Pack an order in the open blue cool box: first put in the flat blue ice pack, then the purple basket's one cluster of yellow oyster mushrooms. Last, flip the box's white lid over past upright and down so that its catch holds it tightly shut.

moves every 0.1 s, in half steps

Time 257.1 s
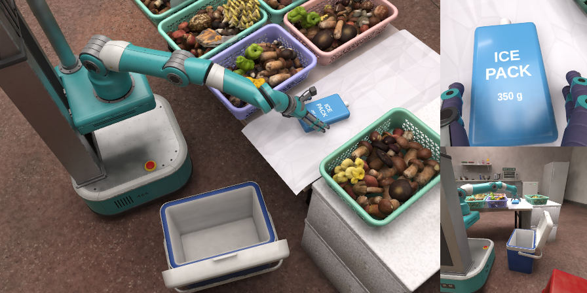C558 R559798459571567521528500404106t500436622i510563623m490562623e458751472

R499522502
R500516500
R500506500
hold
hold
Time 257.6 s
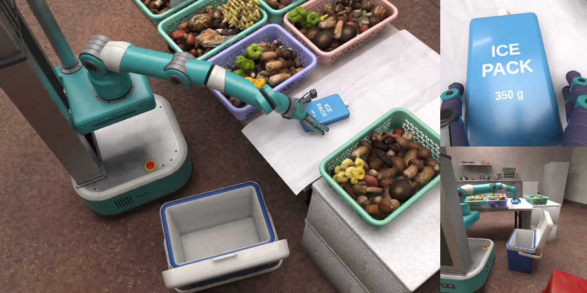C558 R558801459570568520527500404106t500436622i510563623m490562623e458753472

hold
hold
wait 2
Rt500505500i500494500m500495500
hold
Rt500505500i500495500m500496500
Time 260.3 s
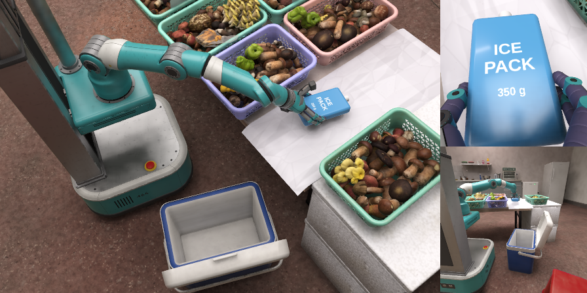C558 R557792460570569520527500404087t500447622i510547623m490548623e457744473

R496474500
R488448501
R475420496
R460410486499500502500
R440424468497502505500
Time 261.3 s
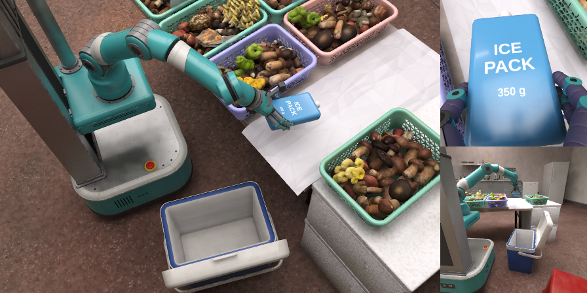C558 R528772441563576516525500403087t500447622i510547623m490548623e440716468

R410504430496502512500
R408504429496502512500
R410506430496502512500
R410508430496502512500
R410510430498502513500
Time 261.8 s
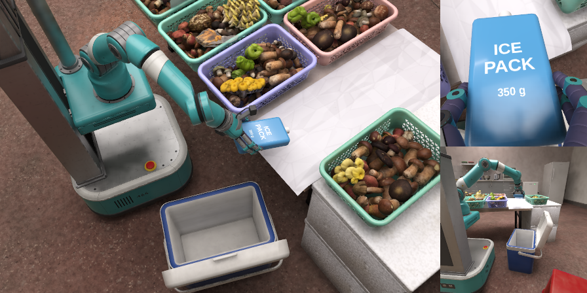C558 R505774423556582513524499403087t500447622i510547623m490548623e429711462

R410516430498502513500
R417534433496502512500
R423554439495504513500
R436574450497504514500
R446586460497502514500
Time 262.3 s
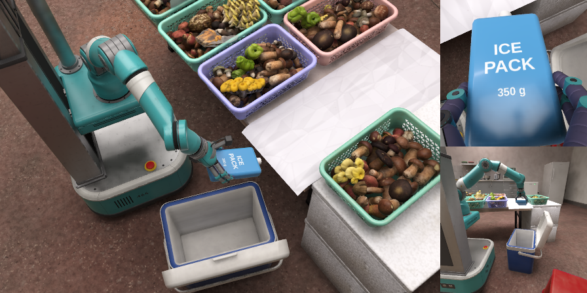C558 R486787408546588509521499402087t500447622i510547623m490548623e423714454

R458596468496502512500
R464602473496502512500
R471604478496502512500
R476606481496502512500
R478606482495504511500
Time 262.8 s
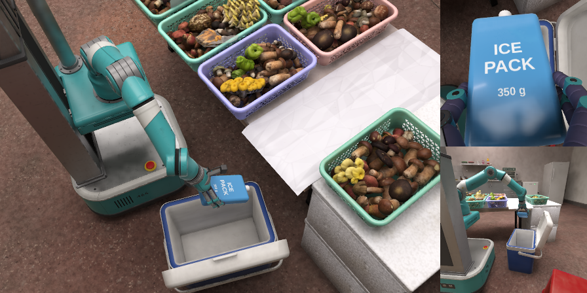C558 R477815402536593506520498402087t500447622i510547623m490548623e426726446

R477604484495504511500
R477604484497502510500
R478600482497502510500
R482584487496502507500
R487560491497502505500
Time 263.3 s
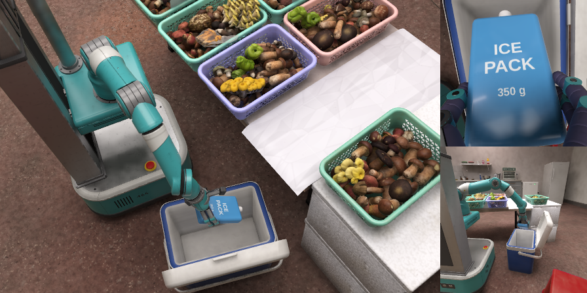C558 R472841398528596502518497402087t500447622i510547623m490548623e428743439

R494530495498500504500
hold
hold
hold
hold
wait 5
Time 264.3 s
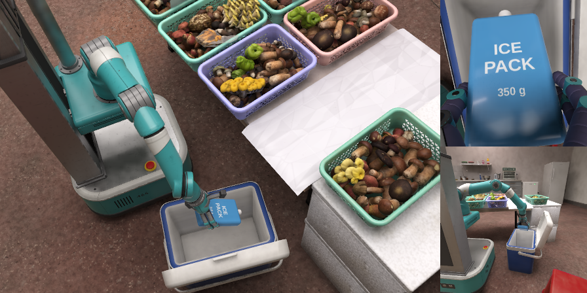C558 R471843397527596502518497402087t500447622i510547623m490548623e429746439

R500506500e500508500
R500518500e500520500
R498530499e497530501
R498536499e500538500
R500546500e500546500
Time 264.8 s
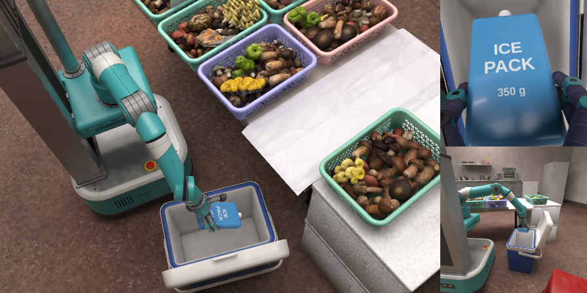C558 R471851397527596502518497402087t500447622i510547623m490548623e429753439

R500550500e500548500
R500544500e500544500
R500538500e500540500
R500538500e500540500
R500538500e500538500
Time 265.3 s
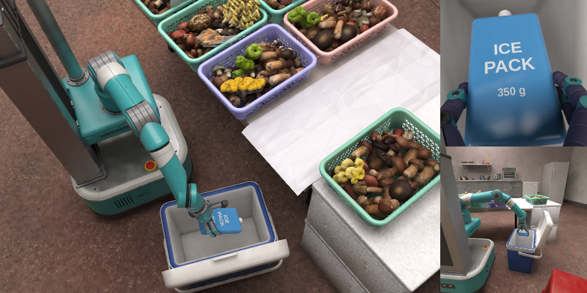C558 R471863397527596502518497402087t500447622i510547623m490548623e429765438

R500532500e500534500
R500534500e499534502
R500536500e499538502
R500540500e499540502
R500540500e500540500
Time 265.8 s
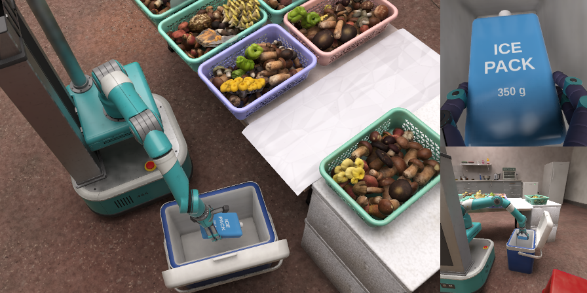C558 R471874397527596502518497402087t500447622i510547623m490548623e429775438

R498534499e500534500
R498530499e497530501
R500532500e499534502
R500538500e500540500
R500536500e500538500
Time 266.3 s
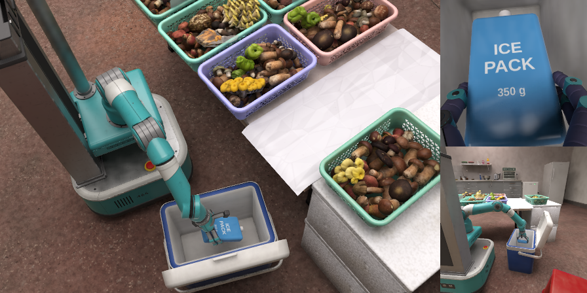C558 R471884397527596502518497402087t500447622i510547623m490548623e429786438

R500536500e500536500
R500530500e499532502
R500532500e499534502
R500532500e499534502
R500526500e499528502
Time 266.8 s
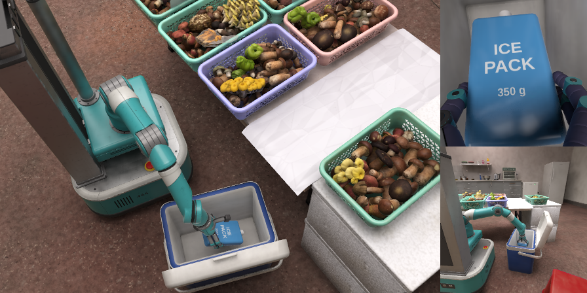C558 R471893397527596502518497402087t500447622i510547623m490548623e429795438

R500512500e502518501
hold
hold
hold
hold
hold
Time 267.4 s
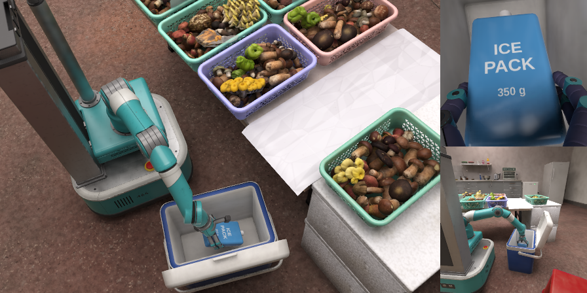C558 R471894397527596502518497402087t500447622i510547623m490548623e429798439

R498518499
R498538499
R499550502
R502552501
R500556500
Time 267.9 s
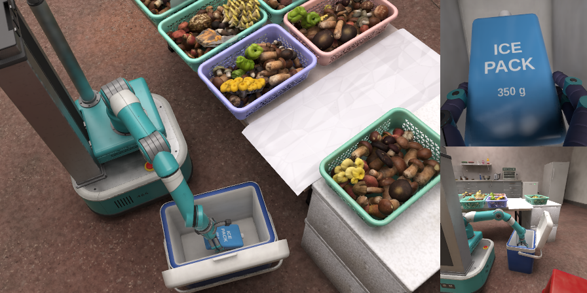C558 R471904397527596502519497402087t500447622i510547623m490548623e430806438

R500556500
R500556500
R497554501
R490548497
R484542496
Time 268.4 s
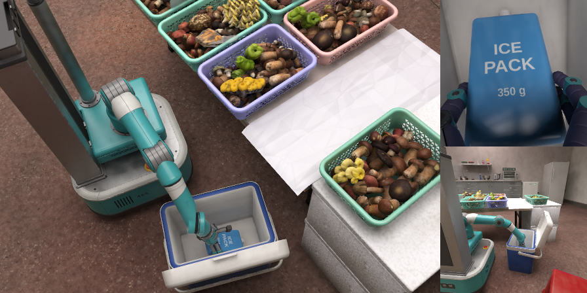C558 R471919397527596502518497402087t500447622i510547623m490548623e429820437

R482540495
R483542498
R485540499
R489536499
R495522502
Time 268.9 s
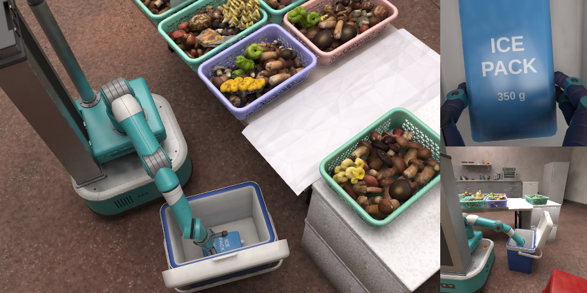C558 R467929396529596502518497402087t500446622i510547622m490547624e426831437

hold
R499502502
hold
hold
Rt500525501i500478500m500480499
R502498501t500508502i500493501m500493501
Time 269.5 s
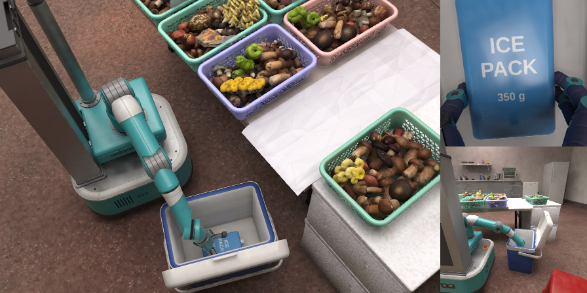C558 R467930396529596502518497402087t500446622i510547622m490547624e426832438

R502496501t500499500i500501500m500501500
R500492500t500498500i500502500m500502500
R500474500t500497500i500503500m500503500
R500450500t500496500i500504500m500504500
R499422502t500494500i500510501m500508500
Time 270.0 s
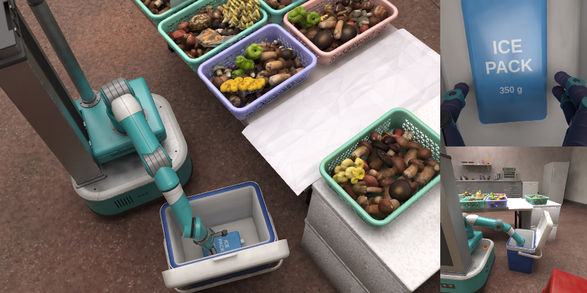C558 R467925396527596502518496402095t500442622i510551622m490552624e427825437

R499400502t500498501
R500390500i500505500m500504499
R500388500
R500388500t500501500i500499500
R500388500m500501500
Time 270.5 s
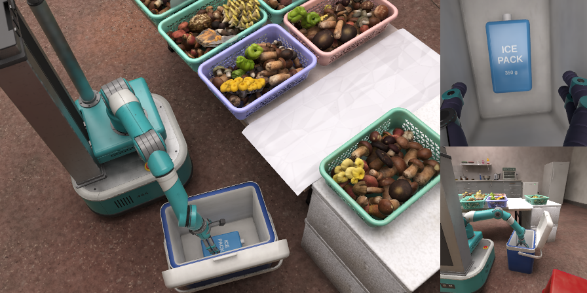C558 R467897396527596501518496402104t500440622i510559623m490558623e427798437

R500388500
R500390500
R500390500
R499390502
R501388503
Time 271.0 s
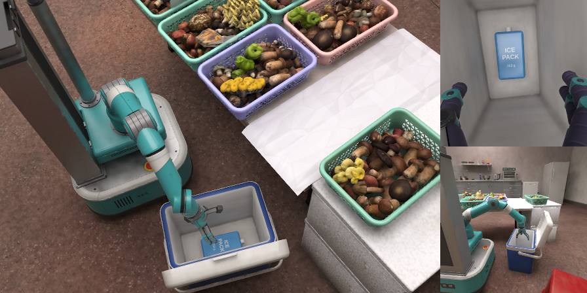C558 R467868396527596501518496402104t500440622i510559623m490559623e423778443

R504388506
R505390512501502498500
R507392517
R509392522502502496500
R511394528503504495500
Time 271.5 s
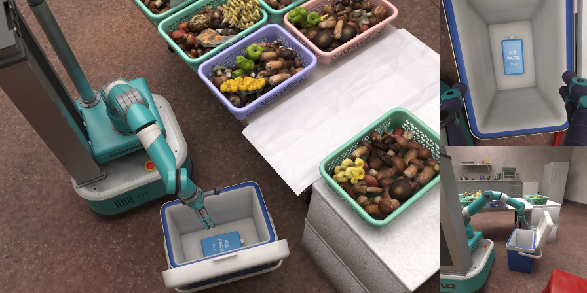C558 R468839400529596501517496402104t500440622i510559623m490559623e419764452

R512396533501504494500
R515398537501504494500
R515398541503504495500
R517400542504504493500
R518400545502504492500
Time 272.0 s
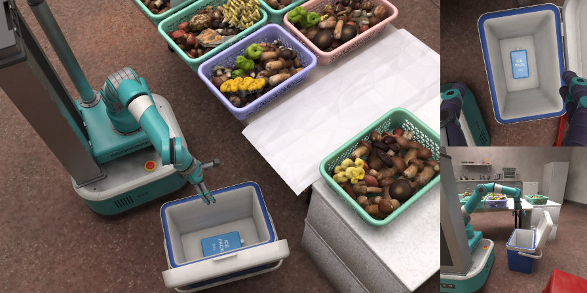C558 R472812410534594501513497401104t500440622i510559623m490559623e415754463

R517400542502504492500
R516400544502504492500
R518402545502504492500
R519402547502504492500
R519404550502504492500
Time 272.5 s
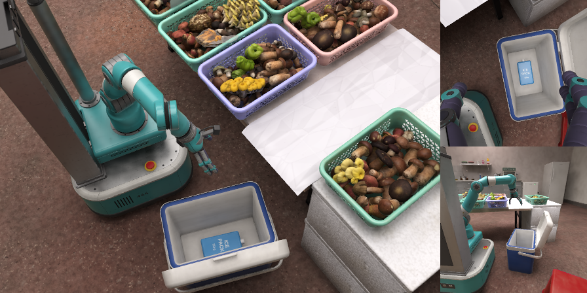C558 R477786421541591500508497400104t500440622i510559623m490559623e413749471

R523410556502504492500
R527418565502506492500
R531430576503506490500
R533440586503504490500
R536454592503504490500
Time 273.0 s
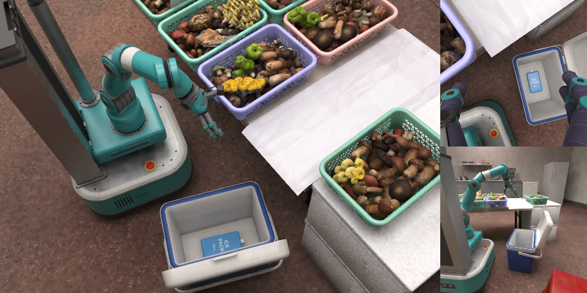C558 R484765440548588500504498400104t500440622i510559623m490559623e413746479

R539468596503504490500
R539482600503504490500
R540492603502504492500
R540500603502504492500
R538504598502504492500
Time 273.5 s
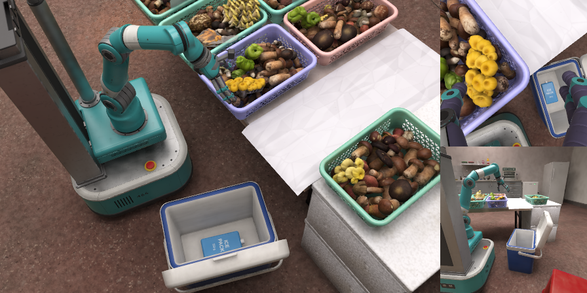C558 R494761466554584498499499400104t500440622i510559623m490559623e409742491

R531504581501504494500
R523504561503502495500
R512502533
hold
R502500501500500500500
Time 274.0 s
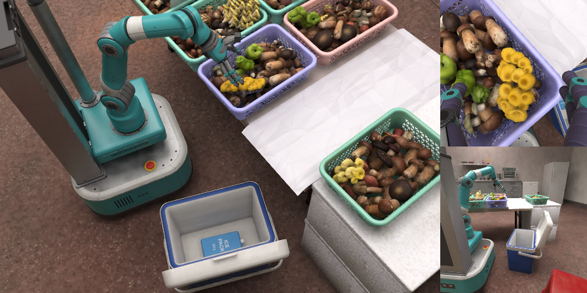C558 R499761479557582498497500400104t500440622i510559623m490559623e408741495

hold
hold
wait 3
R501502498
hold
hold
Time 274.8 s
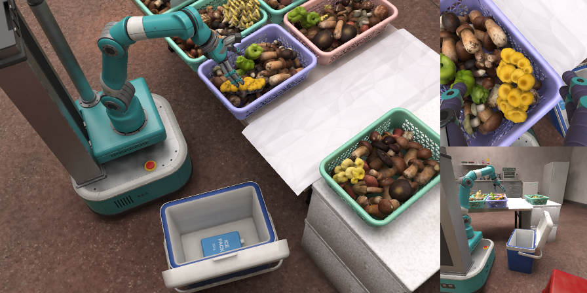C558 R500762479557582498497500400104t500440622i510559623m490559623e409741495

hold
R503516499500496500500t500505500i500494500m500495500
R505536498500494500500
R508556497500492500500t500505500i500494500m500496500
R511568496500490500500t500503500i500495500m500496500
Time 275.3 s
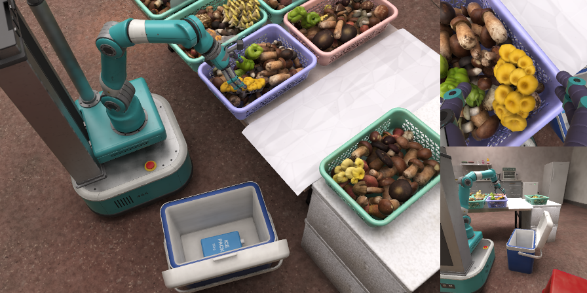C558 R501770479557582501502500400093t500446622i510552623m490554623e407741495

R508574497500492500500t500502500m500496500
R503570499500496500500t500502500m500496500
R500556500t500503500
R500540500t500503501i500496501m500498501
R500522500t500512501i500490501m500491501
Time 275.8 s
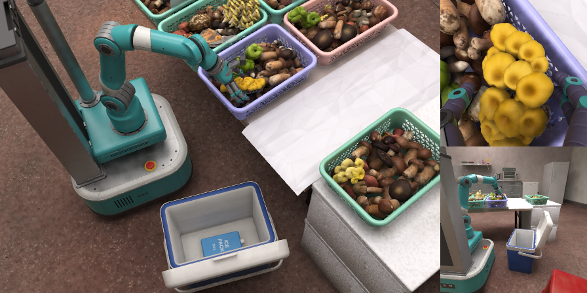C558 R502785479557582503505500400084t500450623i510548623m490549624e406741495

Rt500502500i500498500m500498500
Rt500508500i500495500m500493500
Rt500495499i500506500m500504499
Rt500499499i500497500m500499499
Rt500502499m500497499
Rt500505499i500497499
Rt500505500i500496500m500495500
Ri500496500m500495500
Rt500502500i500495500m500495500
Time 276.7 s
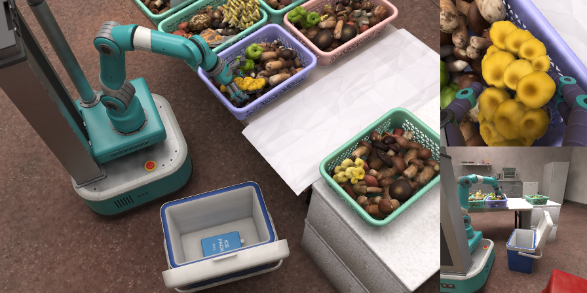C558 R502785479557582503505500400067t500458622i510540623m490539623e406741495

Rt500502500i500495500m500495500
Rt500503500i500495500m500495500
Rt500503500i500495500m500495500
Rt500503500i500495500m500495500
Rt500503500i500495500m500495500
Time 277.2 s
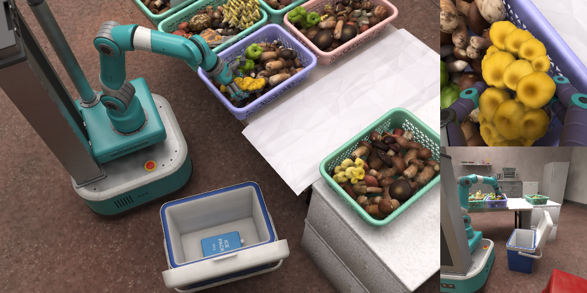C558 R502785479557582503505500400055t500462622i510532623m490532623e406741495

Rt500504500i500495500m500495500
Rt500505500i500495500m500495500
Rt500505500i500495500m500495500
Rt500499500i500495500m500495500
Rt500501500i500499500m500499500
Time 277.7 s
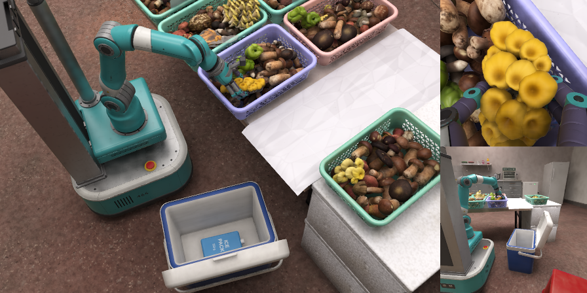C558 R502785479557582503505500400047t500465622i510526623m490527623e406741495

Rt500505499i500498499m500498499
Rt500508499i500497499m500497499
Rm500496499
Rt500506500i500495499m500495499
R500498500m500494499
R500492500i500494499
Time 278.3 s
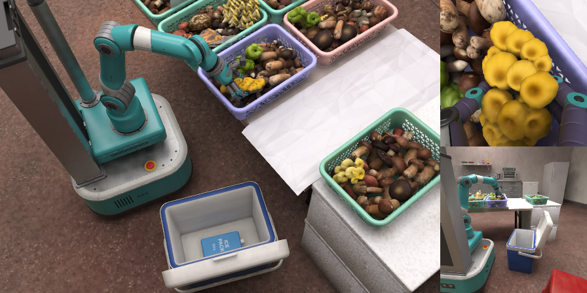C558 R502785479557582503505500400044t500468622i510526623m490527623e406741495

R500486500
R500476500
R500462500
R500434500
R497410496
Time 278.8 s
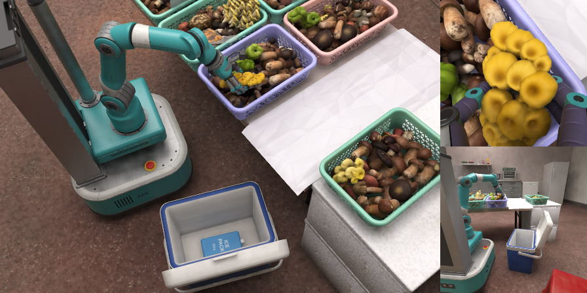C558 R502776479557582503505500400043t500468622i510526623m490526623e407741495

R488402480
R476410459499500502500
R463442432501500503500
R452480413500500504500
R446506403
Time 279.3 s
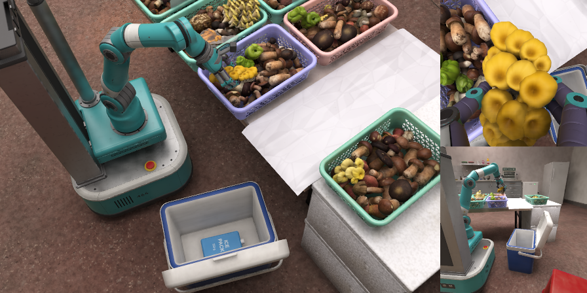C558 R494758466556583503505500400043t500469622i510526623m490526623e410742490

R446522403500500504500
R448536404500500504500
R454546405499500506500
R458556409
R465564413497500505500
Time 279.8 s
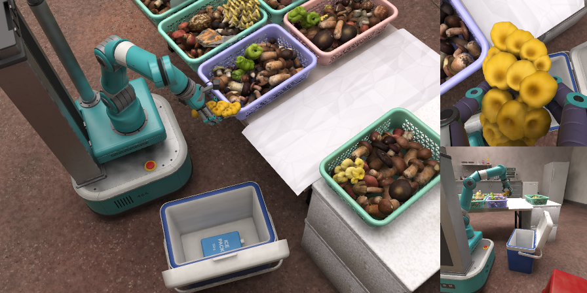C558 R481768441553585503505500400043t500469622i510526623m490526623e407743482

R469574419497500505500
R477584426499502506500
R484588434500502504500
R489594438498500504500
R494600445497500505500
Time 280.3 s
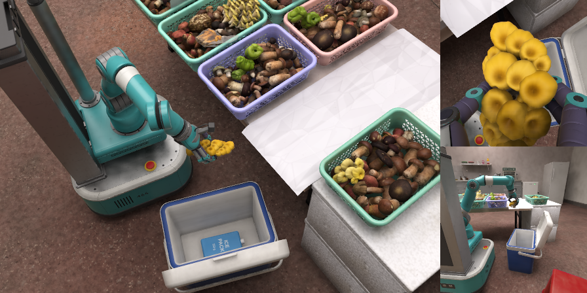C558 R476790422550587502505500400043t500469622i510526623m490526623e409746473

R498602452
R499604453500500504500
R499604453500500504500
R501604453498500504500
R500604455498502504500
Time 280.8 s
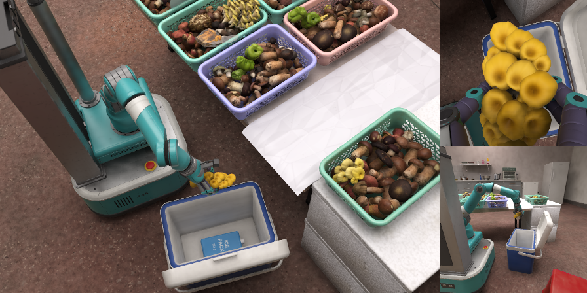C558 R475818409546589502506500400043t500469622i510526623m490526623e414754462

R498602454498502504500
R500598455498500504500
R501582462498500504500
R501562471
R499532484
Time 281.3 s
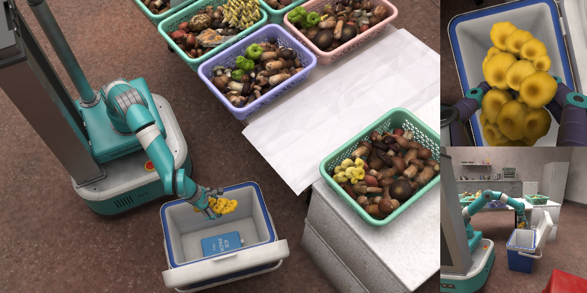C558 R475841399544590502505499400043t500469622i510526623m490526623e419766451

hold
hold
hold
hold
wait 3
R499522502
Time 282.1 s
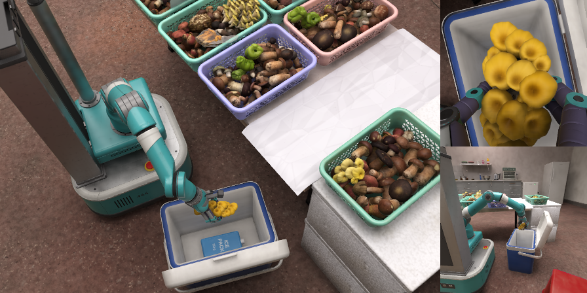C558 R475842398544590501505499400043t500469622i510526623m490526623e419767450

R499550502
R500580500
R500600500
R500612500
R500612500
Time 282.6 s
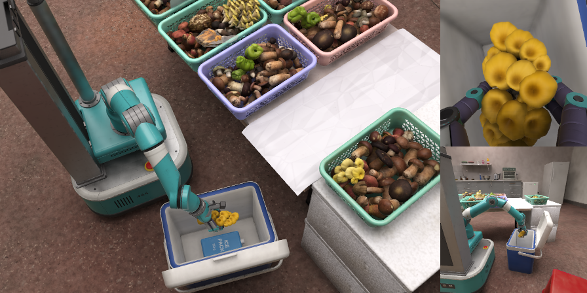C558 R475866398544590501505499400043t500469622i510526623m490526623e423776445

R500612500
R500612500
R500610500
R500612500
R500612500
